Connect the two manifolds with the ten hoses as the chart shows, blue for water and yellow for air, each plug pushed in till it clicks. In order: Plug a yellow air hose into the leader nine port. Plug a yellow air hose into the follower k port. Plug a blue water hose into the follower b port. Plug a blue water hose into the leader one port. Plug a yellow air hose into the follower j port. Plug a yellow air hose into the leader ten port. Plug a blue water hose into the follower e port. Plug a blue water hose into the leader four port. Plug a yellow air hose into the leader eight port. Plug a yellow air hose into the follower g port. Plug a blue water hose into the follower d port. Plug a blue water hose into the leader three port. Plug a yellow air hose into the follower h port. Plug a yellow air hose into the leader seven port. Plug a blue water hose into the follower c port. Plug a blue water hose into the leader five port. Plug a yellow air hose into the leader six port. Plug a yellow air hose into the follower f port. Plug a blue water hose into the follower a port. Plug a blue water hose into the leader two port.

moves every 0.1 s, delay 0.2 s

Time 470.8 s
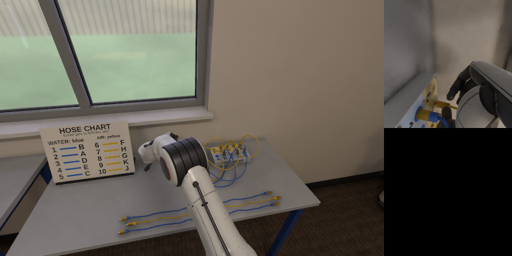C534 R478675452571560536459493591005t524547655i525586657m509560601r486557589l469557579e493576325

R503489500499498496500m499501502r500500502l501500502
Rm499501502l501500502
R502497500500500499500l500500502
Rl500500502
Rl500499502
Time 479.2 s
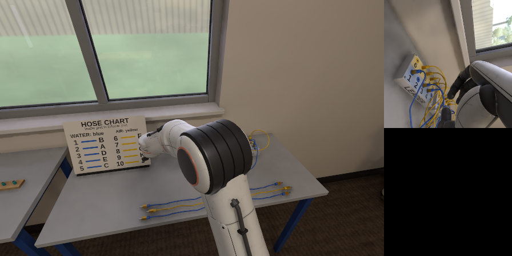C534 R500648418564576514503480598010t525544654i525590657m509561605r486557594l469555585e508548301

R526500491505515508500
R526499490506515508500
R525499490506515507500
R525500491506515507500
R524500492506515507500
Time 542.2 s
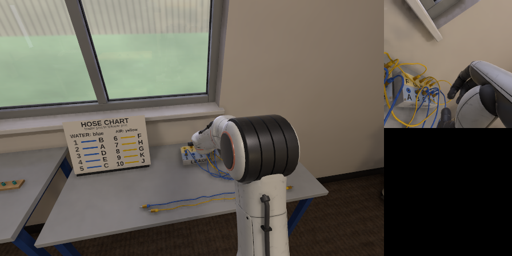C534 R551647428552583521535457583011t524544655i525590656m509562605r486557594l470556585e525545302

R518499488507515507500
R518499488507515507500
R518499488507515507500
R518499488507515507500
R517499488507515507500
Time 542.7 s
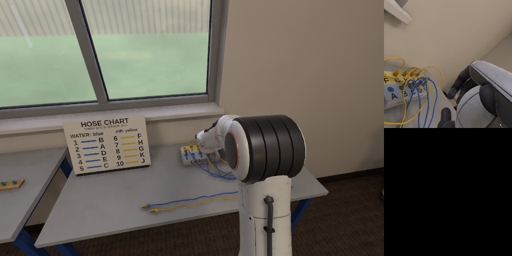C534 R561647421543588520566454560011t524544655i525590656m509562605r486557594l470556585e526545301

R517499488507516506500
R517500488508516505500
R517501488508515505500
R517500488507515505500
R517500488507516505500
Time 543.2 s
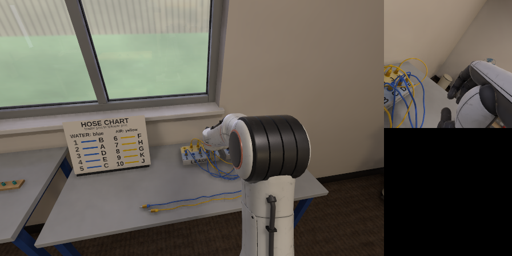C534 R571647415537590522585457531011t524544655i525590656m509562605r486557594l470556585e528545302

R517501488508516505500
R517501489508516505500
R516500489507516504500
R517501488507516504500
R517502488508516504500
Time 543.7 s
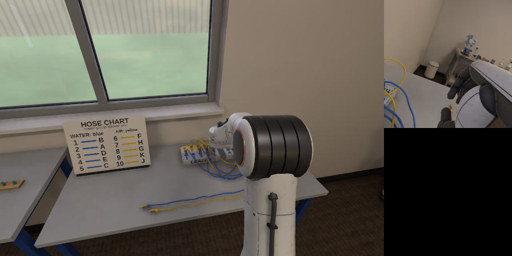C534 R580648410534590526594465498011t524544655i525590656m509562605r486557594l470556585e530546303

R516503489507516503500
R516504489507517503500
R516505489507517503500
R517506488507517503500
R517507489506517502500
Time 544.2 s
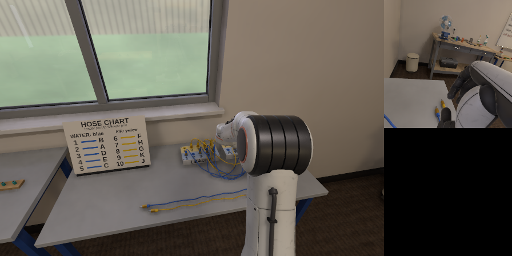C534 R589650404536589528590475465011t524544655i525590656m509562605r486557594l470556585e532547306

R516509489506517502500
R516511489506517502500
R515512490505517502500
R514514490505517501500
R514517491505517501500
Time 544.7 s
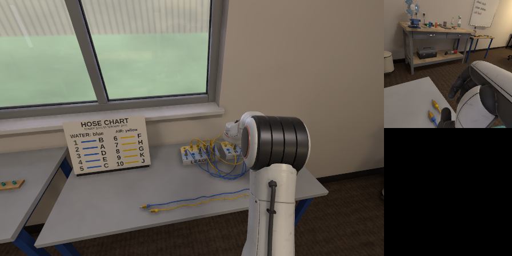C534 R598655398541587527574485435011t524544655i525590656m509562605r486557594l470556585e536551312

R514518491505517501500
R514520492505518501500
R513522493504518501500
R513524494504517500500
R513525495504516500500
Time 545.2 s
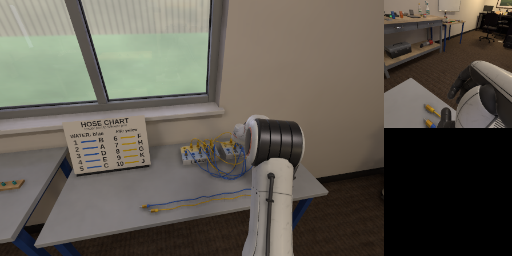C534 R606664394547586521548495413011t524544655i525590656m509562605r486557594l470556585e541559321

R512524496503511500500
R510520498502506500500
R506510499
R502502499
hold
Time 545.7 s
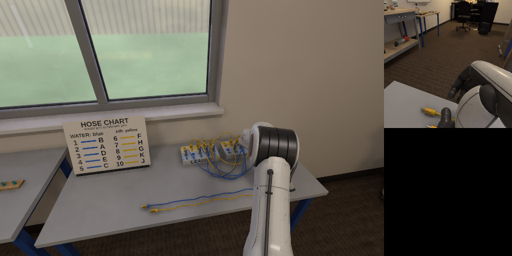C534 R613678391552585513525500403011t524544655i525590656m509562605r486557594l470556585e547570330

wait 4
R499499499
hold
hold
hold
R487507498
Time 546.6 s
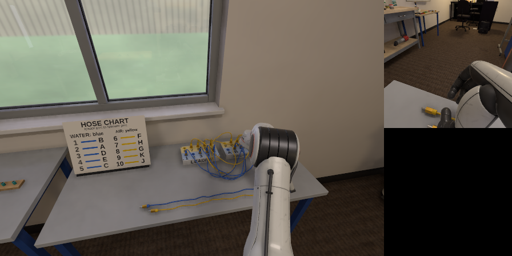C534 R614678391551585514525500403011t524544655i525590656m509562605r486557594l470556585e548570330

R476515497
R478518497
R490516498
R500514500
R506513501
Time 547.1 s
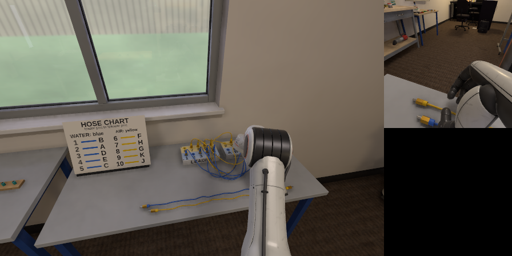C534 R606685391552584514525500403011t524544655i525590656m509562605r486557594l470556585e545571331

R506511500
R504508500
R506504501
R510501502
R513500502
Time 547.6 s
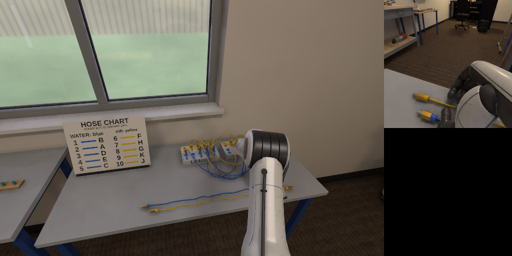C534 R608691391552585514525500403011t524544655i525590656m509562605r486557594l470556585e546575334

R513499502
R513499503500500500500
R512499503
R512499502t500501500
R512499502
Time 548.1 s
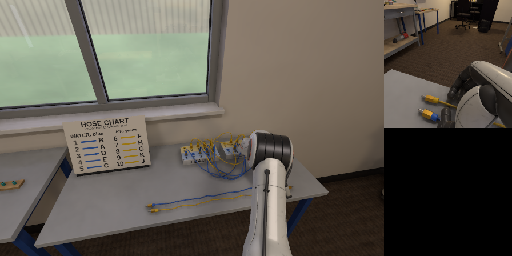C534 R615691393551585513525500403011t524544655i525590656m509562605r486557594l470556585e549578335

R512500502
R512499502
R507499501
R502499500
hold
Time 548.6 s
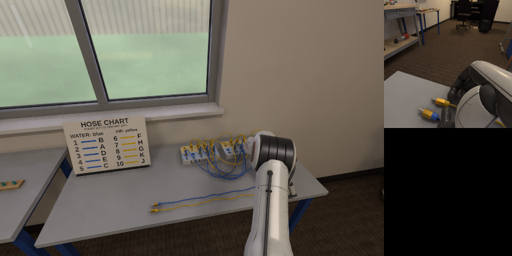C534 R622691395551585513525500403010t524545655i525590656m509562605r486557594l470556585e552580336

hold
Rt499499499
Rt500504500i501495500
R500499499
Ri500495500
Rt500503500i500495500
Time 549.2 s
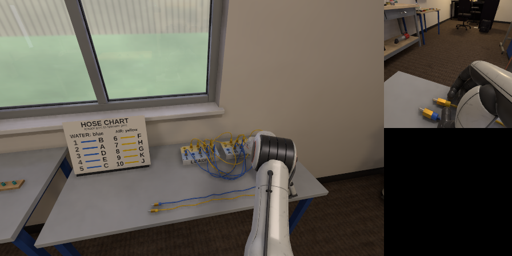C534 R622691395551585514525500403010t524545654i525590656m509562605r486557594l470556585e552581336

Ri501495500
Rt500503500i501495500
Rt500503500i501495500
Rt500504500i500495500
Rt500499500i500499500
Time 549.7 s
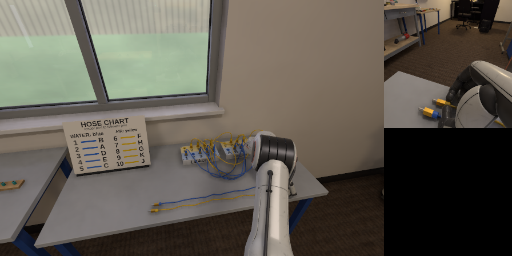C534 R622691395551585513525500403000t525550655i526581657m509562605r486557594l470556585e552581336

Rt500504498i500495498m500500499r500500498l500500499
R500498499i501495497m500500497r500500497l500500497
R500494499t500505498m500500497r500501497
R500491499i501495497m500500497r500501497l501501497
R500488500t501506497i501494497m500500497r500501497l501501497
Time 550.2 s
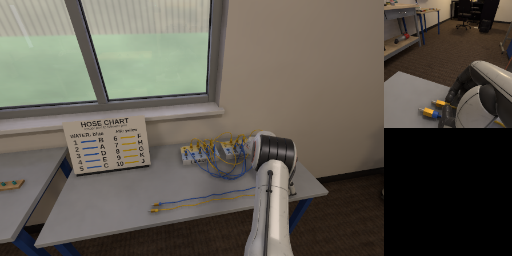C534 R622691395551585513525500403000t524551655i526579657m509562605r486557593l470556584e552580336

R499485500t501507497m500500496r500501496l501501497
R499482499i501493497m500500496r500501496l500501497
R500480499t501508496i501492496m500500496r500501496l500501497
R500480499m500500496r500501497l500501497
R500485499t501509496i502491495m500500496r500501497l500501497
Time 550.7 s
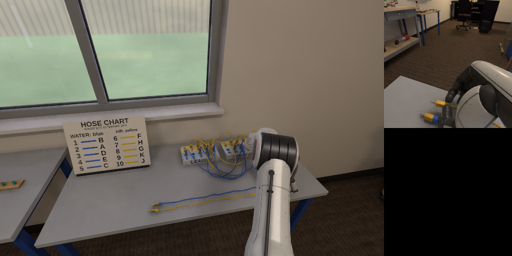C534 R622684395551585514525500403000t524551655i526578657m509562598r486558587l470557579e552577334

hold
Rt501510495i502490494m500501497r499501497l500500498
hold
Rt501511495m500501497r500501498l500501498
hold
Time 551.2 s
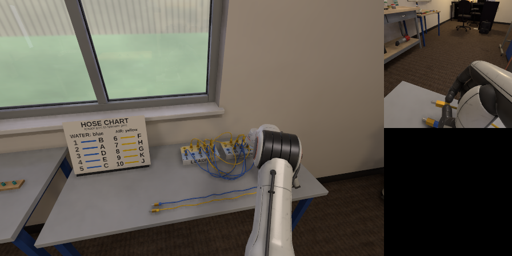C534 R622679395551585514525500403000t525551655i526578657m509563593r486560582l469559574e551574332

R498491500500499500500
R497480502500498500500m500500499r499501499
R495471505499493501500t501512494i502488493
R493470507497487501500
R492471508496484501500
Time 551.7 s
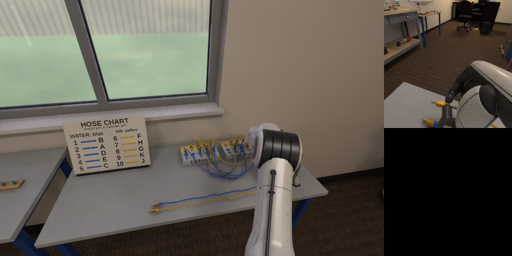C534 R621675395551585514527500404000t524551655i526578657m509564590r486561580l469559573e551572331

R491473508496483501500t502514493i503487492
R491475509496483500500t502516492i503485491
R491477510496483500500t502517491i503484490
R490479510495483500500t502518491i503483490m500500501
R490480510495483499500r500500501l501499501
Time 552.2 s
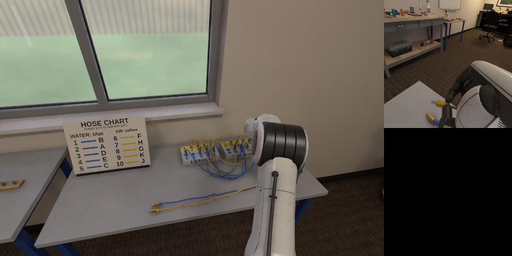C534 R617661400545587521551495414000t524551655i526578657m509564589r485561580l468560573e546561323

R490483511495484499500t502519491i502482489
R489484512495483499500t502518491i495485490m500500501
R489486512494483499500i499487493
R489487512494483498500t505514493i503486492
R489489513494483498500t505515493i503485491r500500499
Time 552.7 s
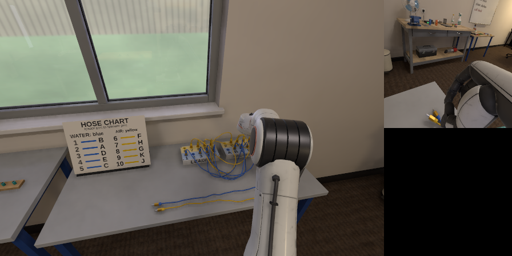C534 R611650407537589526578486438000t522558652i527572654m509564590r485561581l469559573e541555316

R488490513494484498500t505516492i503484490m500500499
R490492510495487498500t505517492l501500499
R495496504t505516491r500501499l500501499
R499499500t504512494i502488493m500501496r500501497l500501497
Rt504507496i502493495r500501497
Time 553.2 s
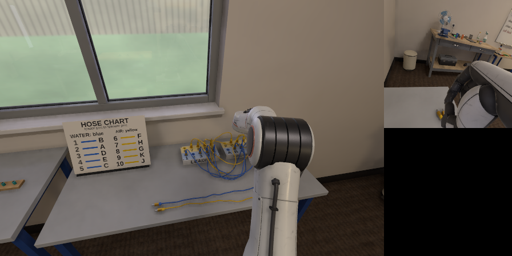C534 R605645414532591525591477466000t522559652i528572655m509564590r486561580l469559573e539552313

R500499499500500500500t503502498i501497498m500501496r500501497l500501497
Rt502497500i500502500m500501497r500501497
Rt501496501i498503501m500500502r500500501l500500501
Rm500498506r500499505l501498505
R497496497t501498501i500502501m500498507r500498505
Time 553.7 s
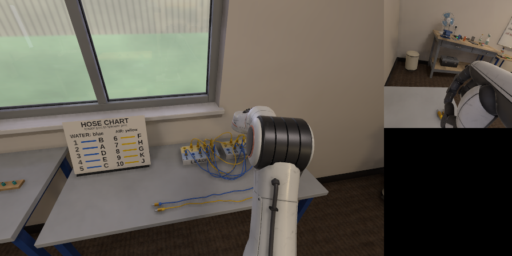C534 R604645415532591525592477467000t523557652i528573655m509565585r486562576l468560569e539552313

R490489494499499501500t500495501i499506501m500499508r500498505l501499504
R481485492498497504500t500491501i498512501m499499512r500495506l501498507
R475490490495494509500t501490501i498514500m499499512r500498507l501497509
R472497489492492512500t501493501r500499505
R473501488492491514500i499504500r500499504l501499504
